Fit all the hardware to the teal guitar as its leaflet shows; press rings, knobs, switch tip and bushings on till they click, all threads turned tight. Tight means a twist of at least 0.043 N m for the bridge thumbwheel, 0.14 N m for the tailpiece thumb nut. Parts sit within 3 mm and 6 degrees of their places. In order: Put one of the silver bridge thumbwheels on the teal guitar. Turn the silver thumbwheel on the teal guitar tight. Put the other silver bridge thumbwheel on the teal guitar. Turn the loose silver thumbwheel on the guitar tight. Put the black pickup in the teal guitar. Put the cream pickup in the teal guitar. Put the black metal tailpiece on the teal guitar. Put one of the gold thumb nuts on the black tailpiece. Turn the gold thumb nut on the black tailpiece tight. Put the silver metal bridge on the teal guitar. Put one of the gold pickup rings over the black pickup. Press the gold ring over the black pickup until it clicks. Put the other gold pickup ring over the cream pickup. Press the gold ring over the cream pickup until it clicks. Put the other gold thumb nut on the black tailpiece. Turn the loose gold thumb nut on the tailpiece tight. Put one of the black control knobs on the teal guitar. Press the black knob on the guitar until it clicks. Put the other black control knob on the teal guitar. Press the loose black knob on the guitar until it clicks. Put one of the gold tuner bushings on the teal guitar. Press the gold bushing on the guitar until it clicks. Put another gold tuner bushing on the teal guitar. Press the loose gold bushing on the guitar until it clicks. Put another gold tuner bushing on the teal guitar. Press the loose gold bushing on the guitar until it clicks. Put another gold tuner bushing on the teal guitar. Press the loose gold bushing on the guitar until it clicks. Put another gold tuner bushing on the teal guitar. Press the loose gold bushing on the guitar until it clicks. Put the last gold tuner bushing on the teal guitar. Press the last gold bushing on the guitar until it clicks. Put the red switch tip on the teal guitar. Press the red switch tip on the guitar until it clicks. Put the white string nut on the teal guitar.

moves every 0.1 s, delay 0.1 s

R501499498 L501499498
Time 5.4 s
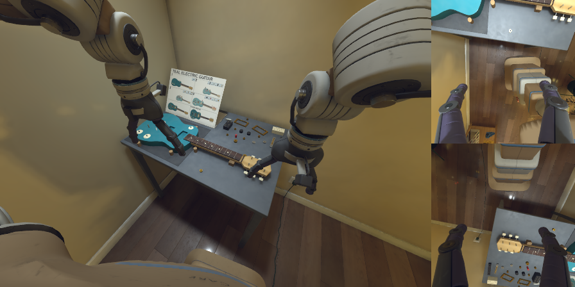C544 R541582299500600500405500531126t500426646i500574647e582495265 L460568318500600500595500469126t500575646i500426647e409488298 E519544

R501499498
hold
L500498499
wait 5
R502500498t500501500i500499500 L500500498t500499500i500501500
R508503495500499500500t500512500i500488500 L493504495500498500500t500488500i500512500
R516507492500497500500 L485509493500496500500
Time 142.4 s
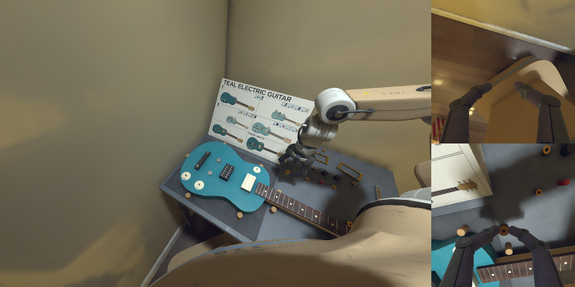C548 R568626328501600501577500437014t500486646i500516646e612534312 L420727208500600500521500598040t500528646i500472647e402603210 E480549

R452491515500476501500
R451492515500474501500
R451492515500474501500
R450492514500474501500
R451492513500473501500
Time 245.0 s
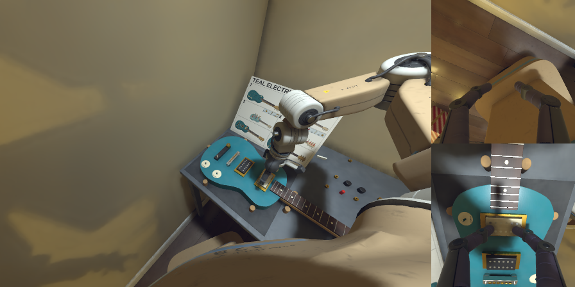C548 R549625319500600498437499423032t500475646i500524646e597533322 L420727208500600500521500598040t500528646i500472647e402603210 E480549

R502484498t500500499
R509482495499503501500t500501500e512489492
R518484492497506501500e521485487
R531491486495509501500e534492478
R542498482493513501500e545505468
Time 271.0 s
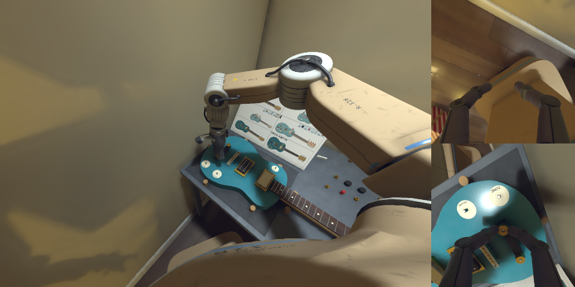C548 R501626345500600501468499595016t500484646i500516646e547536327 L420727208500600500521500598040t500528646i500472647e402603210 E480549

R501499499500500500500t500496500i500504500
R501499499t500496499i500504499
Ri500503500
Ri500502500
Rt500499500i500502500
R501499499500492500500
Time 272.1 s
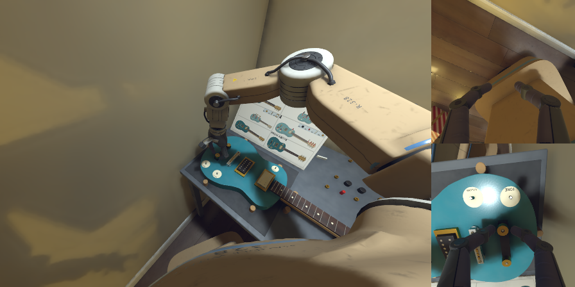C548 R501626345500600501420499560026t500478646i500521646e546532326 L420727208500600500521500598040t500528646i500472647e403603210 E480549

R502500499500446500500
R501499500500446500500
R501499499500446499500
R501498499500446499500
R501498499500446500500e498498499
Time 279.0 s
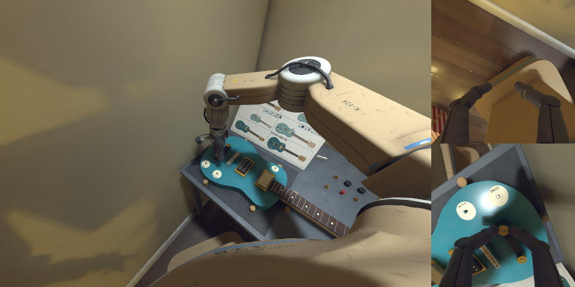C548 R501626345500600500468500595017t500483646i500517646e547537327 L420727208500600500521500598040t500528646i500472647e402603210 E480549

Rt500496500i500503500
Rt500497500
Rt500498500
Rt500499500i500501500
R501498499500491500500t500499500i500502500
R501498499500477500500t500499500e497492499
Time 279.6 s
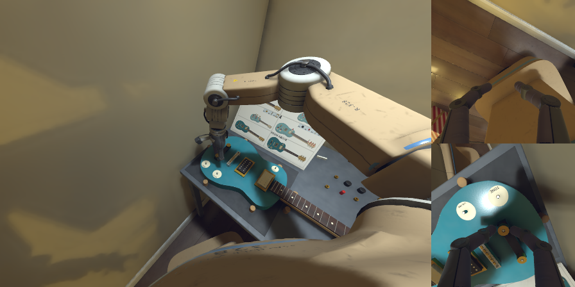C548 R501626345500600500466500594024t500479646i500520646e547537327 L420727208500600500521500598040t500528646i500472647e402603210 E480549

R501498499500463500500
R501499499500452500500
R501499499500447500500
R501499500500447500500
R501498500500446500500e495487498
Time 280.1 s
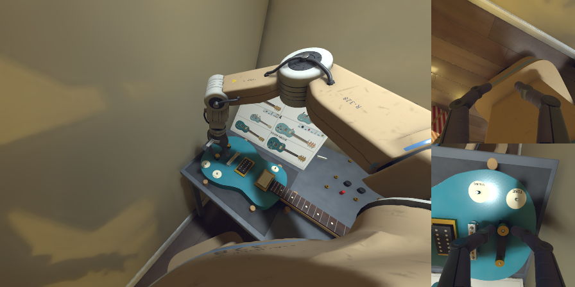C548 R501626345500600501410500543027t500478646i500521646e546532326 L420727208500600500521500598040t500528646i500472647e403603210 E480549

R501499499500446500500
R501498499500447500500
R501499499500446500500
R501499499500446500500e496496498
R501498499500447500500e499500500
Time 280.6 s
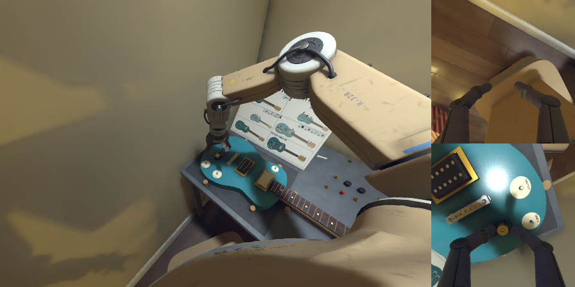C548 R501627345500600501415500447027t500478646i500521646e544527325 L420727208500600500521500598040t500528646i500472647e403603210 E480549

R501499499500446500500e499502500
R501499499500446500500e499502500
R501499499500447500500e499502500
R501498500501447500500e500502500
R501499499501446500500
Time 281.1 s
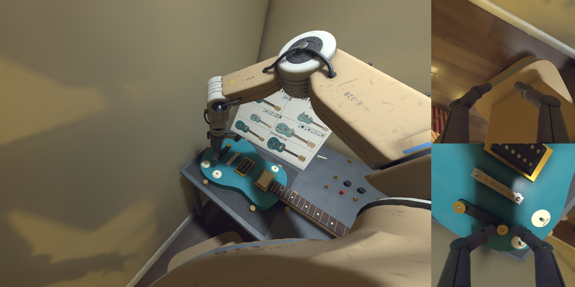C548 R501627345500600500498500400027t500478646i500521646e544528325 L420727208500600500521500598040t500528646i500472647e403603210 E480549

R502499499500446500500e498502499
R501498499500446499500e498503500
R501499499500447500500
R501499499500445500500e499499500
R501499499501445500500e501502501
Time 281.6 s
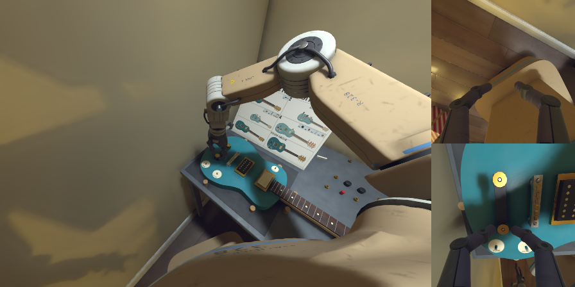C548 R501626345500600500583500444027t500478646i500521646e544527325 L420727208500600500521500598040t500528646i500472647e403603210 E480549

R501499500501446500500e501504501
R501499499500446500500
R501499499500446500500e496500498
R501498499500446500500e499502500
R501498500500449500500
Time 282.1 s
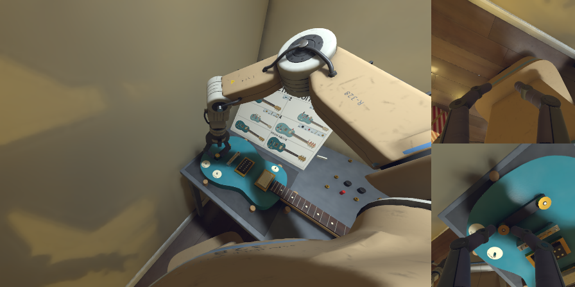C548 R501626345500600500592500540027t500478646i500521646e544527325 L420727208500600500521500598040t500528646i500472647e403603210 E480549

R502499500500456500500
R501499499500469500500
R501498499500485500500
hold
hold
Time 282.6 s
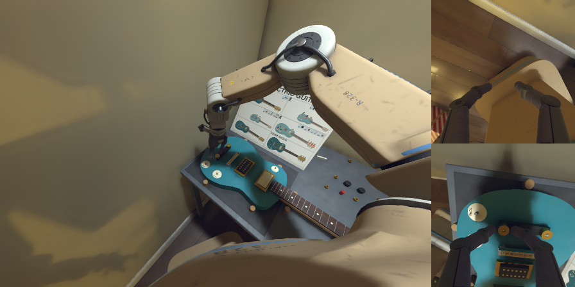C548 R501627345500600500556500583027t500478646i500521646e543525324 L420727208500600500521500598040t500528646i500472647e403603210 E480549

Rt500504500i500496500
R501499499
Rt500504500i500496500
Rt500504500i500496500
Rt500504500i500496500
Rt500504500i500501500
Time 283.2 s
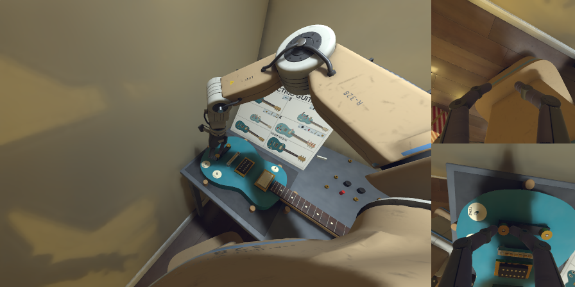C548 R501627345500600500556500583017t500484646i500518647e543525324 L420727208500600500521500598040t500528646i500472647e403603210 E480549

Rt500503499i500494498
Rt500511495i500482492
Rt500517491i500472486
Rt500519491i500471486
R501498499501503500500
R501498499500516500500
R501498499500530500500
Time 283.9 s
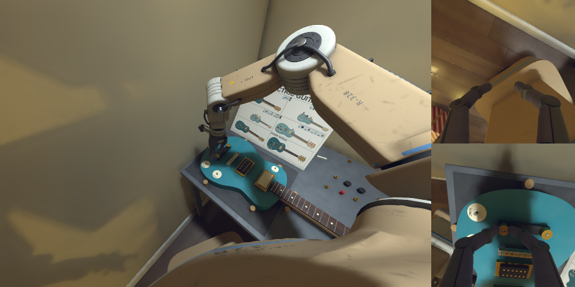C548 R501627345500600500564500577013t500486645i500515646e543526325 L420727208500600500521500598040t500528646i500472647e403603210 E480549

R501498499500543500500
R501499499500550501500
R501499499500553501500
R501499499500554500500
R501498499500555500500
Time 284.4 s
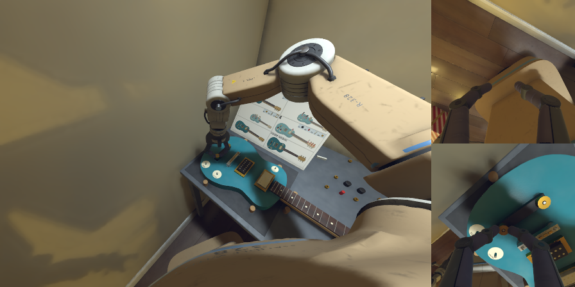C548 R501627345500600500600500498013t500486645i500515646e546531326 L420727208500600500521500598040t500528646i500472647e403603210 E480549

R501498499500555500500
R501499499500555500500
R501499499500553501500e501504501
R501499499500554501500
R501498499500554500500e499502499
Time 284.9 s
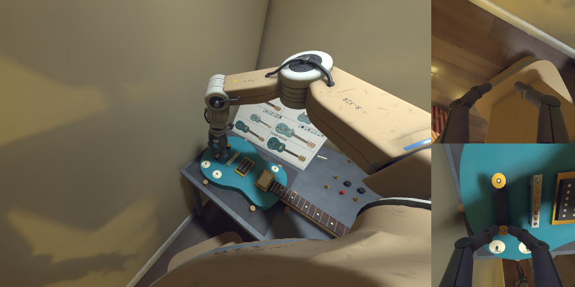C548 R501627345499600501552501414013t500486645i500515646e547535327 L420727208500600500521500598040t500528646i500472647e403603210 E480549

R501499498500553500500e498499499
R501499498500554500500
R501498499500553500500e498501499
R501499499500554501500e499498500
R501499498500553501500
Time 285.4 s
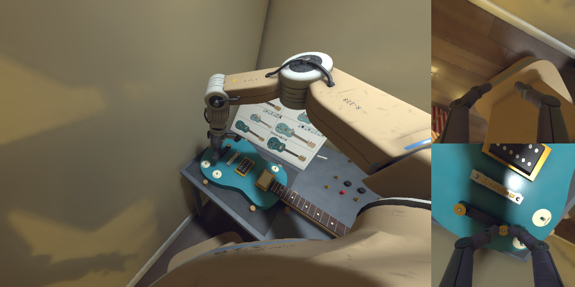C548 R501626345500600501456501410013t500485645i500515646e547535327 L420727208500600500521500598040t500528646i500472647e402603210 E480549

R501499499500554500500e498501498
R501499499500555500500e496498499
R500499499500554500500e496500499
R501499499500553501500e498500501
R501499499500554501500e499499500
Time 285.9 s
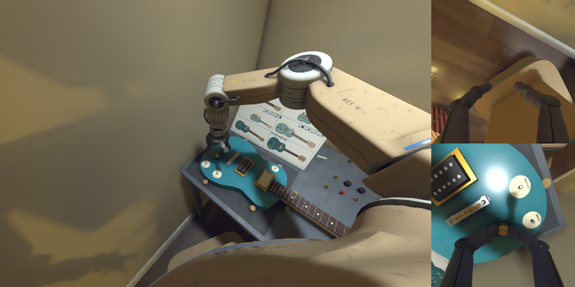C548 R501627345500600501401500489013t500485645i500515646e547535327 L420727208500600500521500598040t500528646i500472647e403603210 E480549

R501499499500553501500e500501500
R500499499500554501500e498502501
R500499499500555500500e497502499
R501499499500554500500e497500499 Le500500500
R501499499500547501500
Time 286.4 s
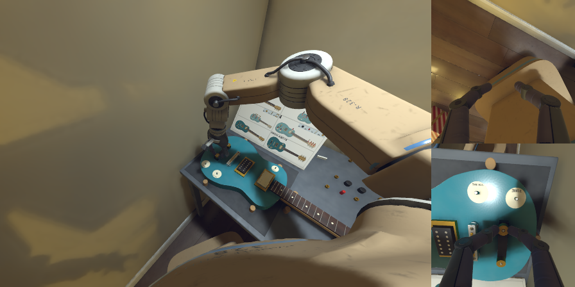C548 R501626345501600501436500577013t500485645i500515646e547534326 L420727208500600500521500598040t500528646i500472647e402603210 E480549

R501499499500538501500t500515494i500479491
R501499499500523500500t500505498i500493497
R501499499500509500500t500499500i500501500
Rt500497500i500503500
Rt500495500i500504500
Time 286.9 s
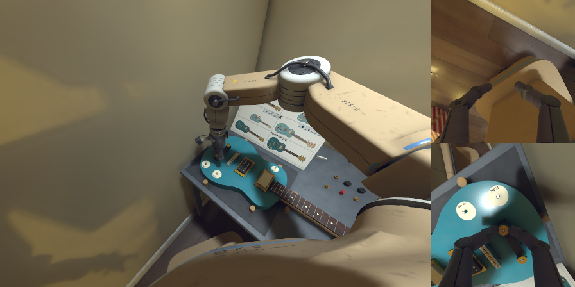C548 R501627345500600500468500595018t500483646i500517646e547537327 L420727208500600500521500598040t500528646i500472647e403603210 E480549

hold
Ri500502500
Rt500498500
R501498499500497500500i500501500
R501498499500484500500e497493499
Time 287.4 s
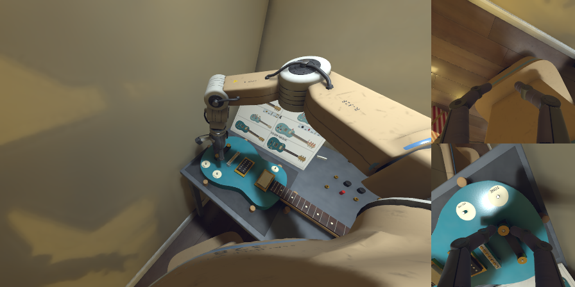C548 R501627345500600500466500594025t500479646i500520646e547537327 L420727208500600500521500598040t500528646i500472647e403603210 E480549

R501499499500469500500
R501499499500457500500
R501499500500450500500
R501499500500448500500
R501498499501448500500e496488498
